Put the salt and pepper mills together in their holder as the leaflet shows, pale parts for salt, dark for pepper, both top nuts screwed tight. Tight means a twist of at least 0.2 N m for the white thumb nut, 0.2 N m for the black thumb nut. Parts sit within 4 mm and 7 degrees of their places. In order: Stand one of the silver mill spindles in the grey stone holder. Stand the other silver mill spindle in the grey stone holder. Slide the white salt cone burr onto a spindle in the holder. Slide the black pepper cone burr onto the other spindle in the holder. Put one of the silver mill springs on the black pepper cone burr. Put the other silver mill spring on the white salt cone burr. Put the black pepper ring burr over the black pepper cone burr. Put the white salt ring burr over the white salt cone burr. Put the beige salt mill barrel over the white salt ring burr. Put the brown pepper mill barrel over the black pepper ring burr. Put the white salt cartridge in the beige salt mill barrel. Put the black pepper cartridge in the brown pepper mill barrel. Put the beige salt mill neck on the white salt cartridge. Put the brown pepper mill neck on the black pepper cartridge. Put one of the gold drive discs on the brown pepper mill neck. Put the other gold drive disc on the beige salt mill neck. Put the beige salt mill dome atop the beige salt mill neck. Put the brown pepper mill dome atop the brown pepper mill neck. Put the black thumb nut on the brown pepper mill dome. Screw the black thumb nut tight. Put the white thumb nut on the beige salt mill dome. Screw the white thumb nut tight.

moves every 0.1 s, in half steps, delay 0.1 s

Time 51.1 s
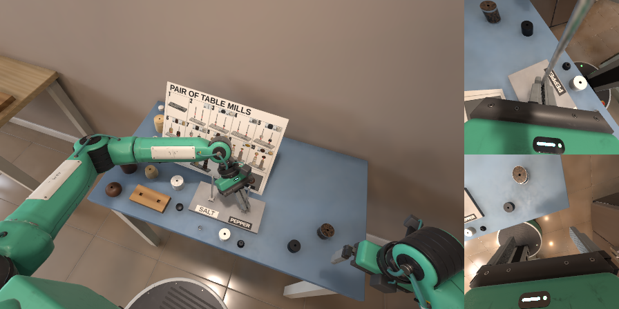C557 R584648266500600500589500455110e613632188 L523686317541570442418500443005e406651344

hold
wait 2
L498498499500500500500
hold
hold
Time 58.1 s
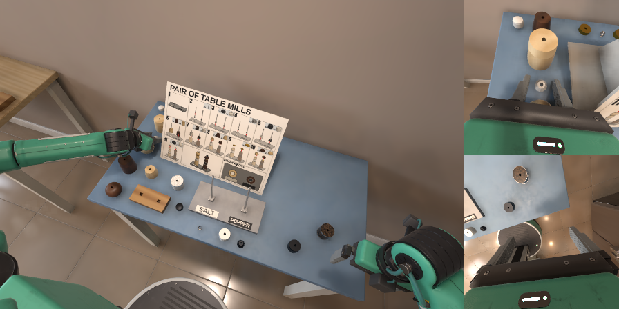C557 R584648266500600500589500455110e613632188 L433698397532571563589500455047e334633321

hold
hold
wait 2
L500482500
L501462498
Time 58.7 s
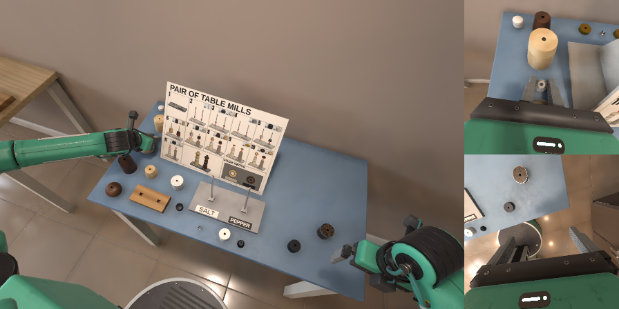C557 R584648266500600500589500455110e613632188 L433698397532571563589500455024e334633321

L505432494500502500500
L508410486500506500500
L513394482500510500500
L517390477500512500500
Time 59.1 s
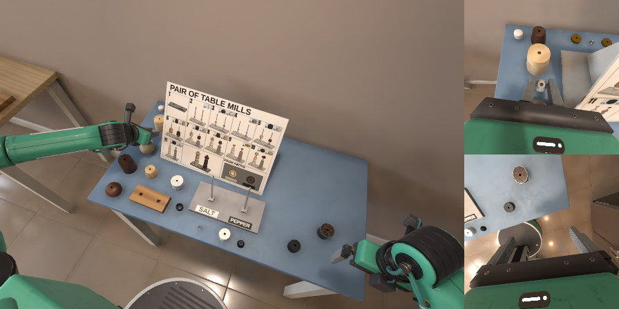C557 R583648266500600500589500455110e613632188 L434686396533571563589500454024e332630320

L525394469500516500500
L533402460500522500500e496474500
L545416448500530500500e500476504
L552432438500536500500e502484505
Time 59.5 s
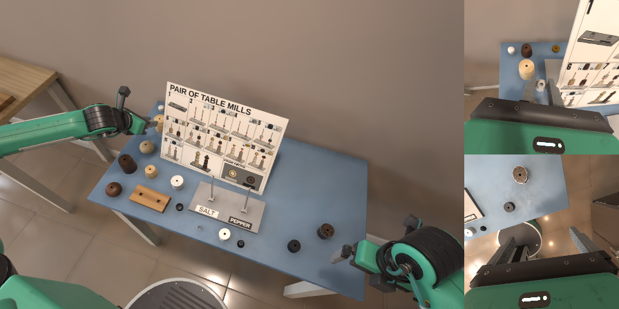C557 R584648266500600500589500455110e613632188 L439664390540571559583500444024e331624319

L557450431500538500500e507492510
L557460431501538498500e510494511
L555470430501538498500e514500513
L555474430498540499500e519500517
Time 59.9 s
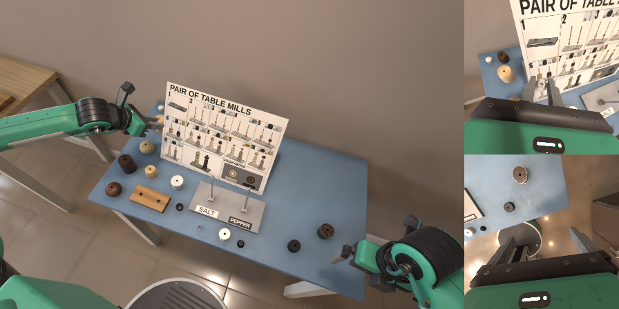C557 R583648266500600500589500455110e613632188 L450652377553570547565501424024e332621321

L555480430498540499500e522500521
L556482429500538500500e523498523
L554484428500538500500e526502525
L553486430500540500500
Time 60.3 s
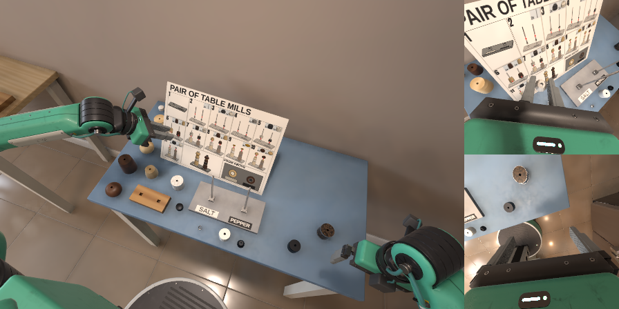C557 R584648266500600500589500455110e613632188 L462648363564570530542500409024e335621324

L551490429500540500500
L551490429500538500500
L551490429498538499500
L551492429498538499500
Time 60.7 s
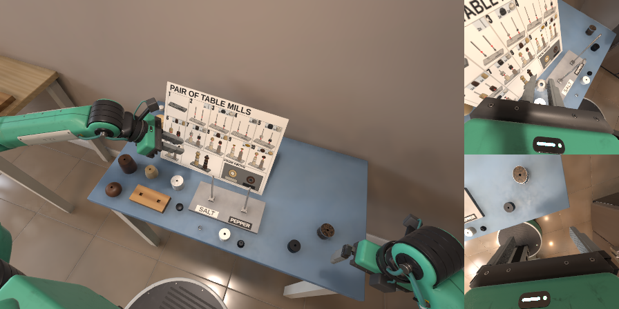C557 R584648266500600500589500455110e613633188 L473646348570571511515501401024e342622330

L551492431500538500500
L546494435500536500500
L534494449501528498500
L520496465499518497500
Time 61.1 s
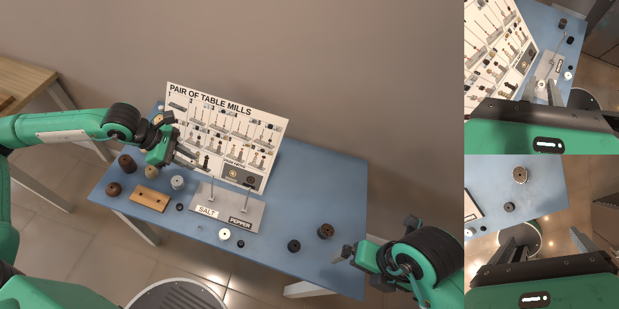C557 R584648266500600500589500455110e613633188 L483645334570571492488500401024e353624337

L508496482
L501498494500502500500
L498498499
hold
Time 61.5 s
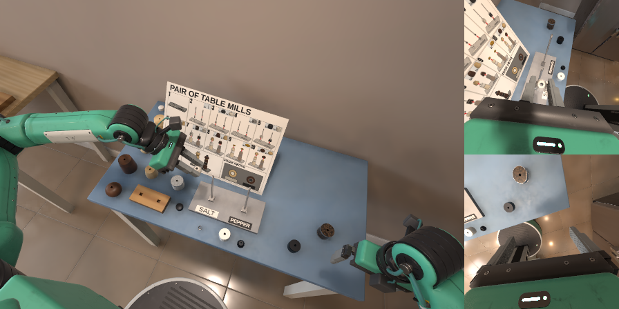C557 R584648266500600500589500455110e613633188 L486644330570570486480500402024e356625339

L501498498
L510498498e515494507
L524500495
L541500492
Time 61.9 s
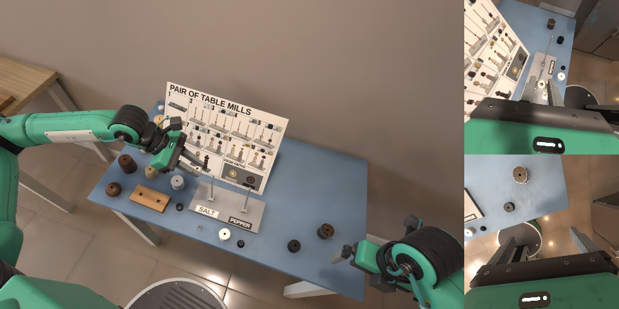C557 R584648266500600500589500455110e613632188 L487644329569571486480500402024e357625339

L551504490
L536508492
L518514495
L502514496
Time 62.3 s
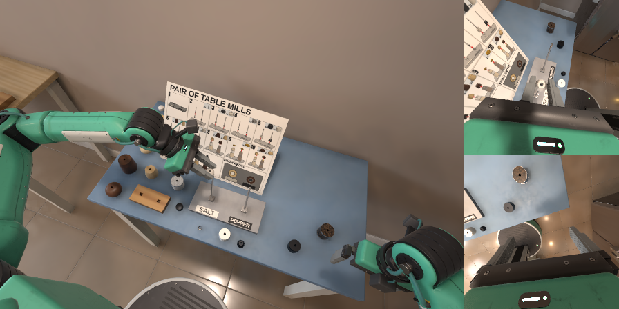C557 R584648266500600500589500455110e613632188 L496645328569571486480500402024e366625343

L498512499
hold
L498510499
hold
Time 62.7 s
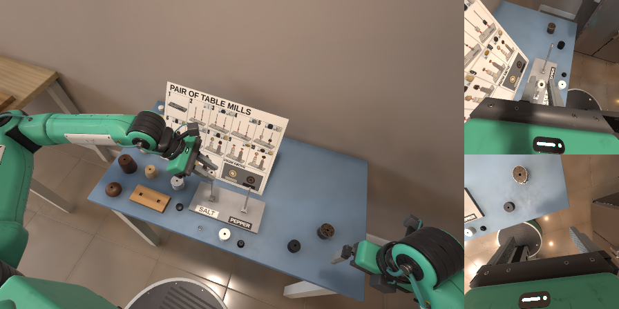C557 R584648266500600500589500455110e613632188 L497647328570570486480501402024e366626343

hold
L496496498
L491486500
L474482504
L454486506
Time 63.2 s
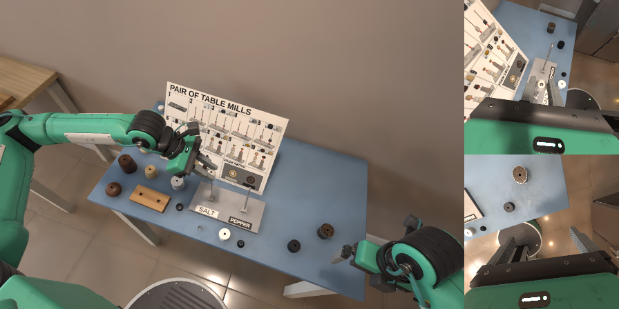C557 R584648266500600500589500455110e613632188 L496646328569571486480500402024e365625343

L447492507
L456496506
L474498504
hold
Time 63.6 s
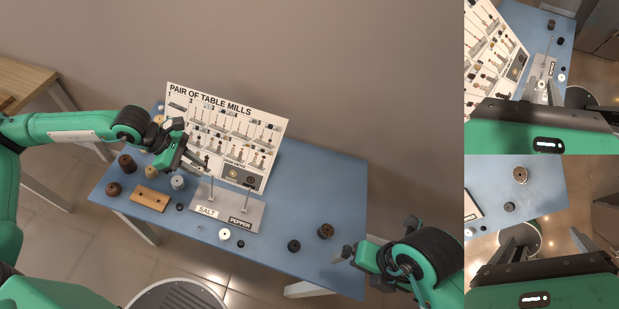C557 R583648266500600500589500455110e613632188 L487644330570570486480501402024e357625339

hold
hold
L511500496
L525500494e528496515
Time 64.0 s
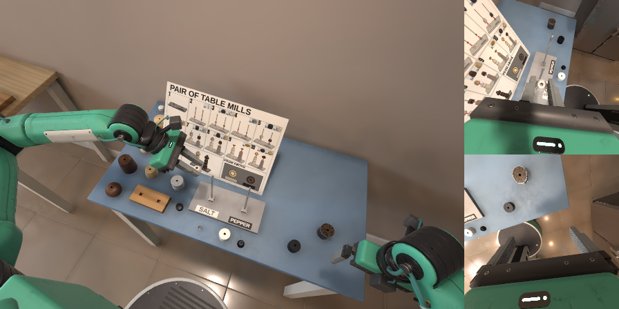C557 R584648266500600500589500455110e613632188 L486644330570571486480500402024e356625339

L542500490
L549502489
L535508491
L515514496
